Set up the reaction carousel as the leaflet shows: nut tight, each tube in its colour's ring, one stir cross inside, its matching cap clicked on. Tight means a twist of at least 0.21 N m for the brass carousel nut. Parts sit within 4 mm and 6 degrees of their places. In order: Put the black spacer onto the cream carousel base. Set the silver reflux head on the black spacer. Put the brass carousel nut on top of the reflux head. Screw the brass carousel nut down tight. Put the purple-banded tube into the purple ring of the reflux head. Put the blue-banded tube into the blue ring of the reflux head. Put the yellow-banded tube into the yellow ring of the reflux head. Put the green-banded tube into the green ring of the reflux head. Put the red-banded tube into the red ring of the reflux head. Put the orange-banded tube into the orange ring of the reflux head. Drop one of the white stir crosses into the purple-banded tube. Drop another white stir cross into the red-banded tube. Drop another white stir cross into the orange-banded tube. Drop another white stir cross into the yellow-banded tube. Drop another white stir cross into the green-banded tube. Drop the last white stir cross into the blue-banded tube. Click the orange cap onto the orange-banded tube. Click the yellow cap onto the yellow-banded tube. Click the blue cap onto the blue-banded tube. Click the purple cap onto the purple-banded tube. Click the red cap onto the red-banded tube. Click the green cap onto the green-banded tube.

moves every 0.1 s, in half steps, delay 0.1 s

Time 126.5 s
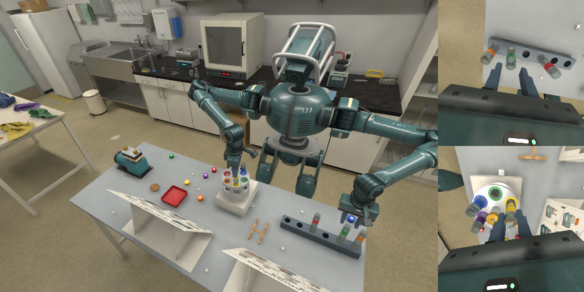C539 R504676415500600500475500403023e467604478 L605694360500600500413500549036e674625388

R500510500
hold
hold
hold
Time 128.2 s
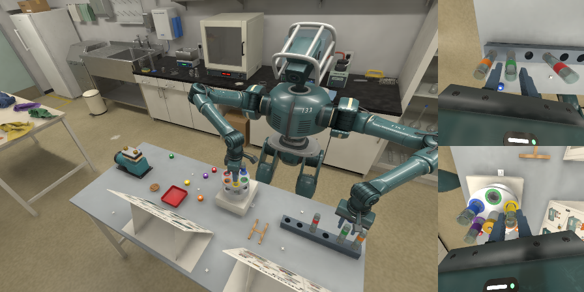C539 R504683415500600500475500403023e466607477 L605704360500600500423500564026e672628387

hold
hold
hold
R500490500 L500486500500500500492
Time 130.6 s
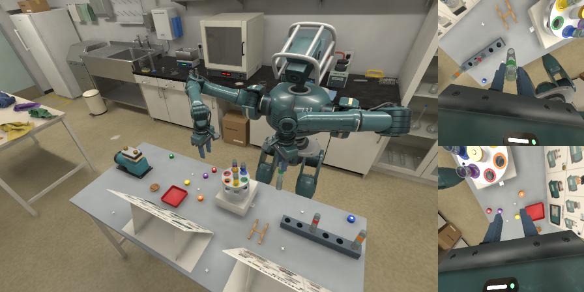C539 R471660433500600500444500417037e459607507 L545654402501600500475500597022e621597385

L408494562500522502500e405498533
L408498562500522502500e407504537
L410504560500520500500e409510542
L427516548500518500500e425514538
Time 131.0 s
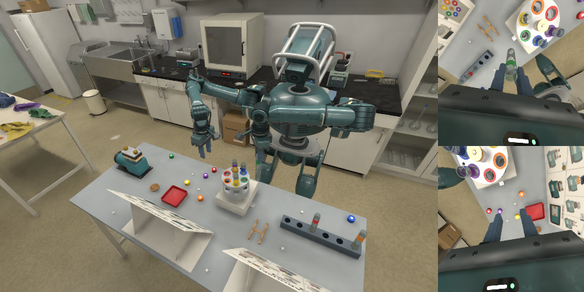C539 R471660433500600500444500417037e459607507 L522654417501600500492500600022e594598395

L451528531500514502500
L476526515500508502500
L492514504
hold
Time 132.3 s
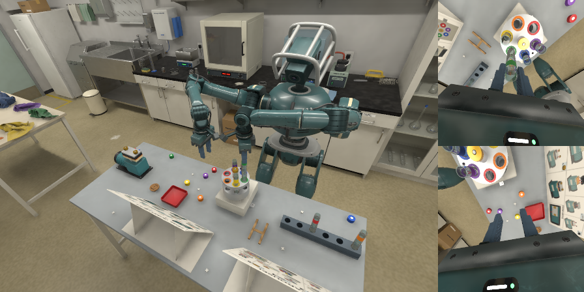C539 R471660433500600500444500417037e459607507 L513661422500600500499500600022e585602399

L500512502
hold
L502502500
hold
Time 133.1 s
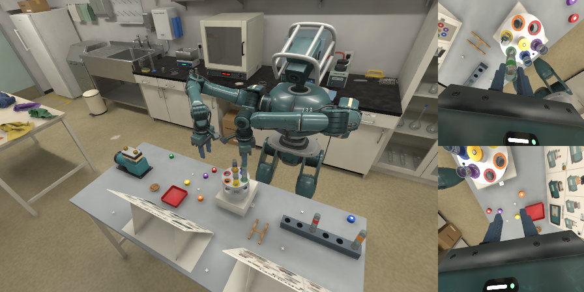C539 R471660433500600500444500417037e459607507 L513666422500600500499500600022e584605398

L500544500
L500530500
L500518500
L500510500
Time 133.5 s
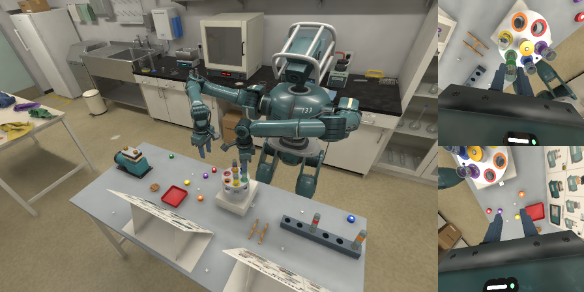C539 R471660433500600500444500417037e459607507 L513674422500600500499500600022e583609397

L500508500
L500510500
L500510500
L500506500
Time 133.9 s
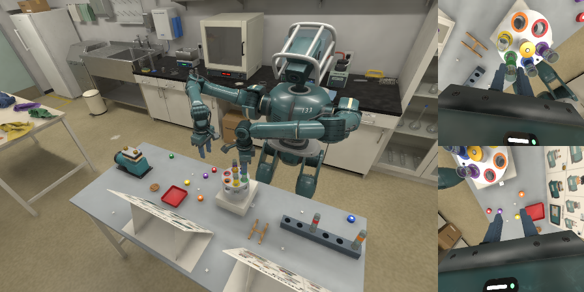C539 R471660433500600500444500417037e459607507 L513676422500600500499500600022e583609397

hold
hold
L500514500
L500528500e496506500
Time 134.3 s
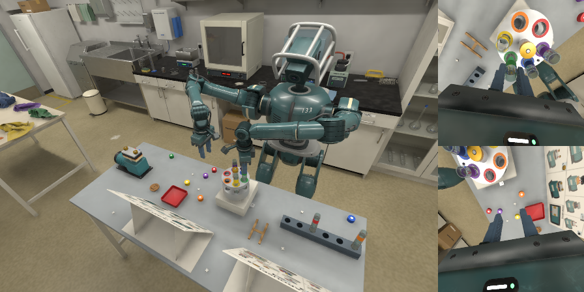C539 R471660433500600500444500417037e459607507 L513677422500600500499500600022e583610397

L500528500
L502518500
hold
L500502500
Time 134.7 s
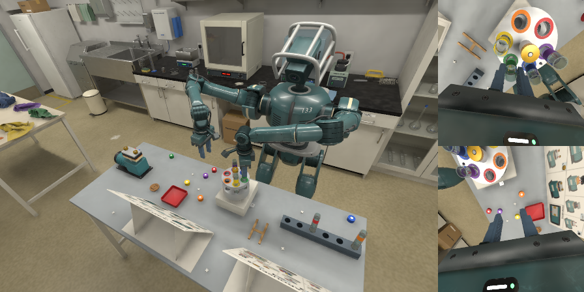C539 R471660433500600500444500417037e459607507 L513683422500600500499500600022e582611396

hold
hold
L500500500500500500513
hold
hold
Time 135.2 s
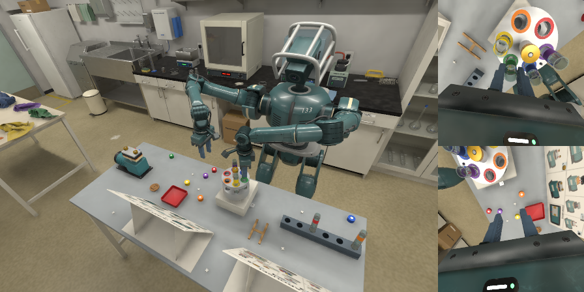C539 R471660433500600500444500417037e459607507 L513683422500600500499500600029e582611396

hold
R504500498500496500500 L500488500
R510502494500486500500 L500466500
R514504492500478500500 L508452494500498500500
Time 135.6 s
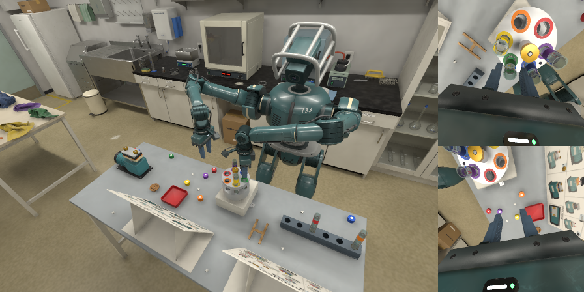C539 R472660433500600500446500416037e459607507 L513681422500600500499500600035e582611396

R516506492500476500500 L524450485500492500500
R520506489500472500500e502494492 L547464471500484500500
R522504487498468498500e504492486 L571484454500478500500
R524504487500464498500 L586502442500476500500
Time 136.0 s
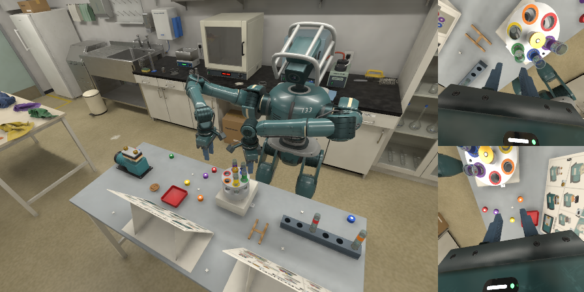C539 R476661430500600500464500407037e459606505 L520672417500600500491500600035e589606394

R526506487500462498500 L590510440500476500500e589488462
R526506487500462500500 L590516442500476498500e591492468
R524506487500464500500 L592516444500474498500e593500471
R524506485500464498500 L592516442502474500500e595506475
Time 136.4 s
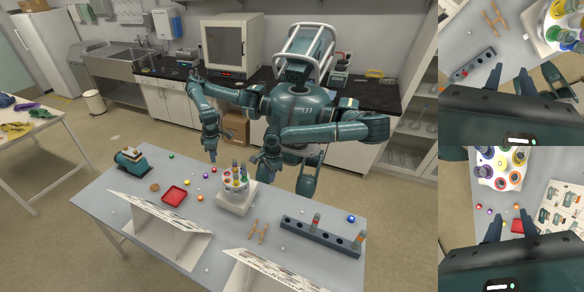C539 R482663427501600500495500400037e460605499 L542675403500600500470500595035e614603383

R526506487500462498500 L590514442502476500500e595506483
R526506487500462498500 L590514442500476498500e594510489
R524506487500464498500 L590514442500476498500e592512495
R524506487500464500500 L590516442500476498500e592516501
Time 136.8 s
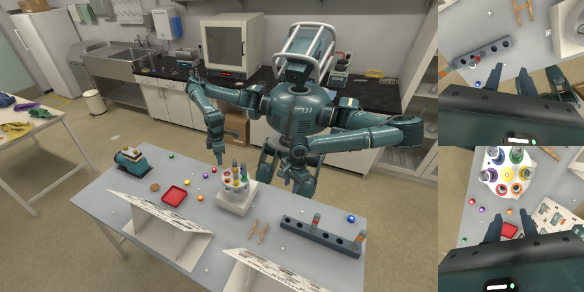C539 R488664424503600501523500403037e461605495 L562678389500600500452499588035e635605380

R524506487500462500500 L590516442500476500500e592520507
R524506487500462498500 L590516442500474500500e590520512
R526506487500464498500 L590516442500474498500
R524508487500464500500 L590516442500476498500
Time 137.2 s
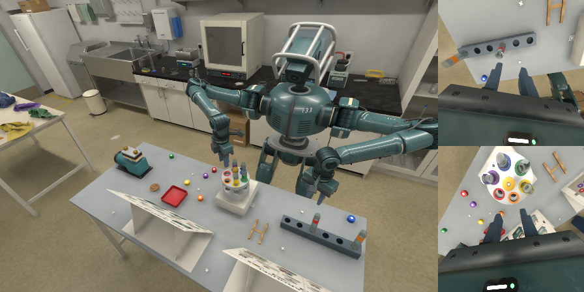C539 R492665422503600502547500412037e462606491 L579681378499600500438499578035e651609382

R524506487500462500500 L590514442498476498500
R524506487502462498500 L590514442498476498500
R524506487502464498500 L590516442500476500500e567546526
R526506487500464500500 L588520442500476500500
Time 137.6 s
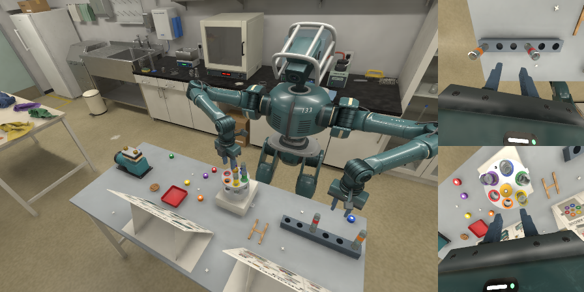C539 R498667419503600503570500429037e463606485 L599684365500600500425500566035e668616387

R526506487500464500500 L586528444500476498500
R524506489502462500500 L569534456500478498500
R522506487502462500500 L543538473500484500500
R524506487500464498500 L520530487498490500500e510524504
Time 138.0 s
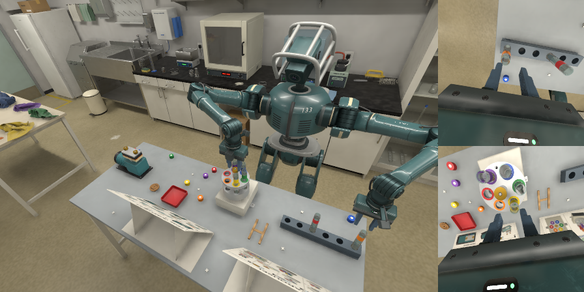C539 R504668416502600505588501452037e465607479 L615691354500600501415499552035e679625392

R524506487500464498500 L508514494e502514500
R524506487502462500500
R524506487502462500500
R524508487500464500500
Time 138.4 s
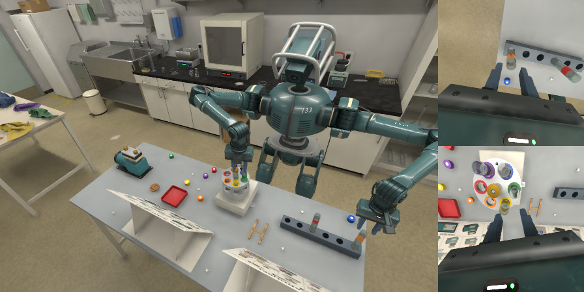C539 R509669413501600506598500478037e467608473 L617693353500600500413500549035e680627393

R524506487500464500500
R524506487502462500500e517498474
R524506487502462500500
R524506487500464500500
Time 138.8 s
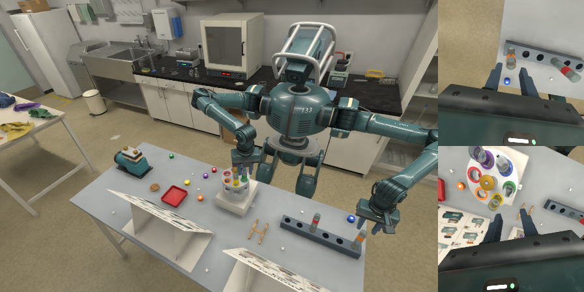C539 R514671410499600507600500507037e470609468 L617693353500600500413500549035e680627393

R524506487500464500500
R524506487502462500500
R524508487502462500500
R524506487500464500500
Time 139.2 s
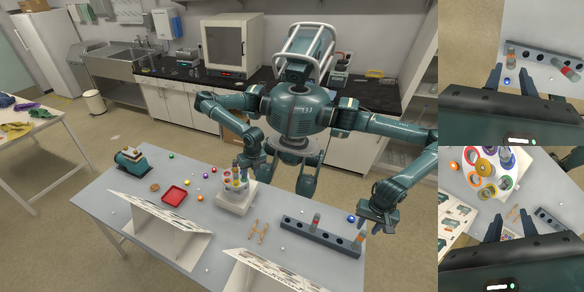C539 R520672407497600507594500535037e474610462 L617693353500600500413500549035e680627393

R524506487500464500500
R524506487502462502500
R524506485502462502500
R524506485500464500500
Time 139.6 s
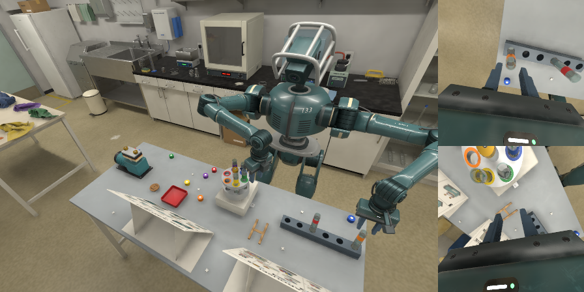C539 R526674404494600507578500563037e479612455 L617693353500600500413500549035e680627393

R522506487500464500500
R524506487502462500500
R524506487502462502500
R518506488500472502500
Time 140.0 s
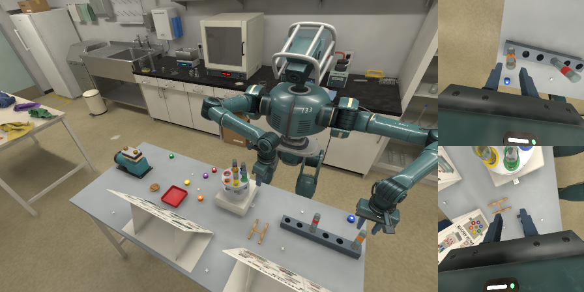C539 R531675401492600506557500582037e483613451 L617693353500600500413500549035e680627393

R508502494
hold
hold
hold
R512502494500484500500
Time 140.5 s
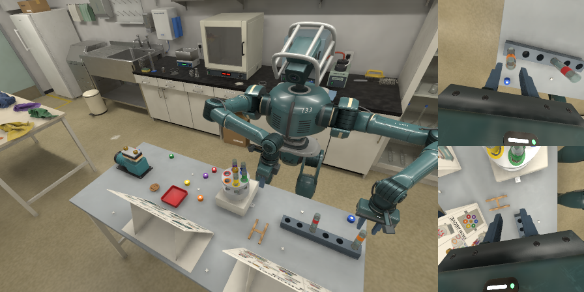C539 R532675400492600505552500585037e484614450 L617693353500600500413500550035e680627393

R522506489500468500500
R524508485500462502500
R524506485500462502500
R524506485502462500500e522500485
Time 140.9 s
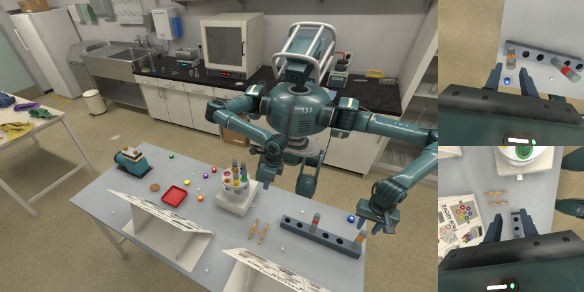C539 R536677398490599503535500594037e486615447 L617693353500600500413500549035e680627393

R524506485502462500500
R524506485500462502500
R524506487500464502500
R524506487500464502500
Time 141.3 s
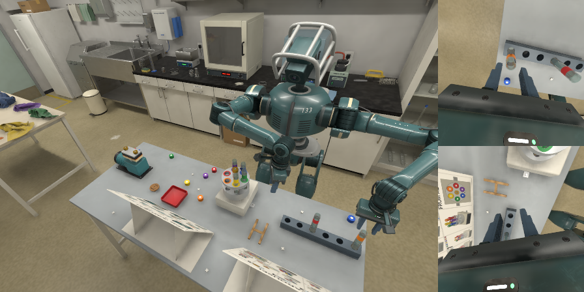C539 R541678394489599501506500600037e491615444 L617693353500600500413500549035e680627393

R526506485500462502500
R524506485500462500500
R524506485500464500500
R524506485498464502500
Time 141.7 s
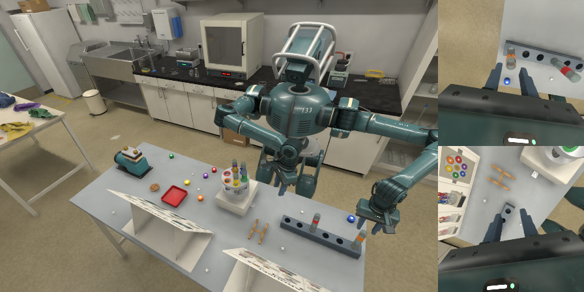C539 R547679391488599498478500598037e496617441 L617693353500600500413500549035e680627393

R526506485498462502500
R526506485500462500500
R526506485500462500500
R524506487500464502500
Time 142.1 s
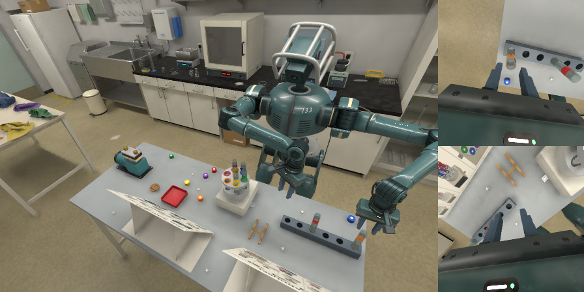C539 R553681387489599494448500586037e501619438 L617693353500600500413500549035e680627393

R526506487500464502500
R526506485500462500500
R524506485498462500500
R524508485498464502500
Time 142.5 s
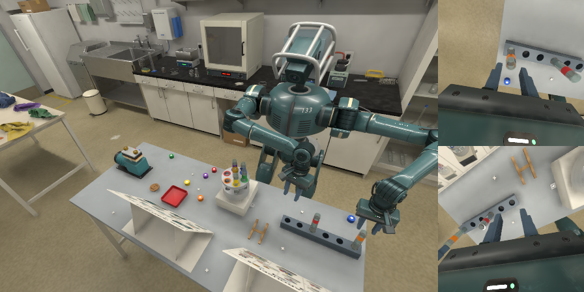C539 R558682385491599491429500570037e504621436 L617693353500600500413500549035e680627393

R526508487500464502500
R526506485500462500500
R526504485498462500500
R526506485498464500500
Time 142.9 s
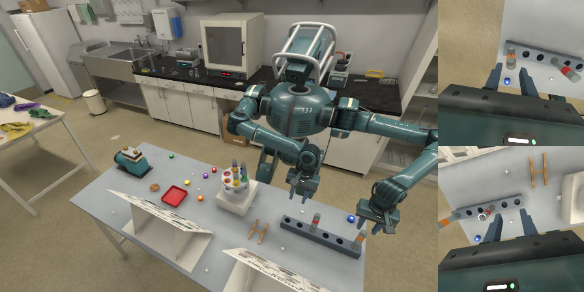C539 R564683381493599488412500547037e508623434 L617693353500600500413500549035e680627393

R526508487500464500500
R526508487500462500500
R526506487498462500500
R526508487498464500500
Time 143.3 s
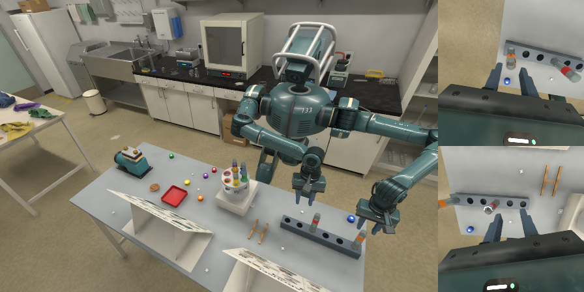C539 R570685378497599486402500520037e512625433 L617693353500600500413500549035e680627393

R524510487498464502500
R526512487498462502500
R524512487500462500500
R524514489500462500500
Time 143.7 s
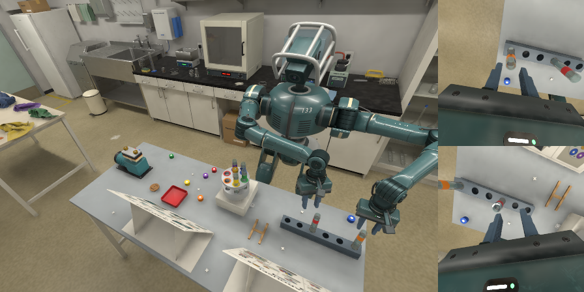C539 R575687375501599484400500492037e516627432 L617693353500600500413500549035e680627393

R522516489498464500500
R520518491498464500500
R516520492500466500500
R510520494500472500500
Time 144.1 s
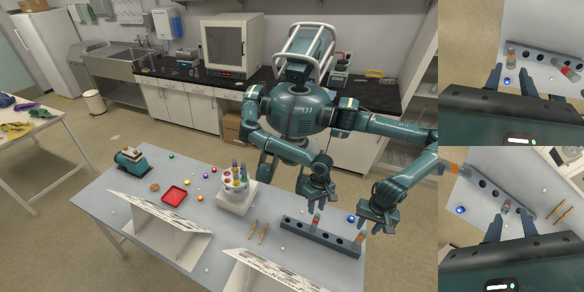C539 R581691373506599484408500461037e520632430 L617693353500600500413500549035e680627393

R506516498500480500500
R502508500500488500500
hold
hold
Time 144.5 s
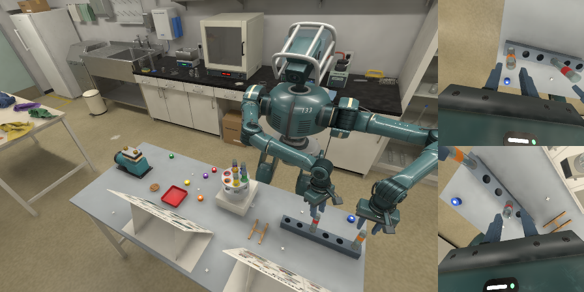C539 R582694372508599485414500449037e521633430 L617693353500600500413500549035e680627393

R508520502
R516540504
R514546504
R504542502
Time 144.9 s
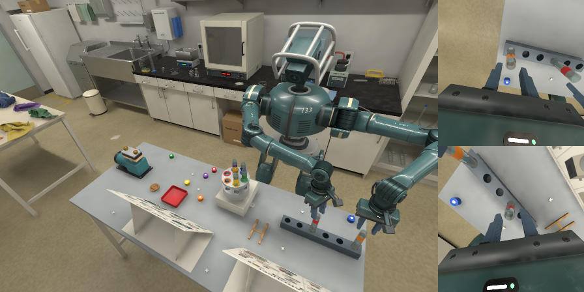C539 R584699373509599485414500449037e523637430 L617693353500600500413500549035e680627393

R500526500
hold
R500500500
hold
